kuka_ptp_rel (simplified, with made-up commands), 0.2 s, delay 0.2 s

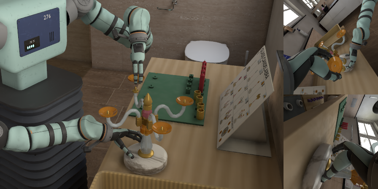R joints 39 29 -68 94 3 -27 -4, 468 35 36, 80 14 -59, -11 99 8, 79, tips 3 -6 103, 13 88 104, 3 85 105. L joints 41 40 -19 129 98 -116 54, 406 121 263, 1 0 -100, -68 74 -1, 51, tips 13 -7 105, 20 -70 105, 5 -70 105. Torso joints 291. Base. Camera 1036 -834 818, -47 74 -48, 84 55 2

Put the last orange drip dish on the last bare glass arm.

R: GRIP(78.4)
L: PTP_REL {A1 -0.18, A2 0.12, A3 0.09, A4 0.13, A5 0.01, A6 0.08, A7 -0.09}
L: GRIP(36.2)
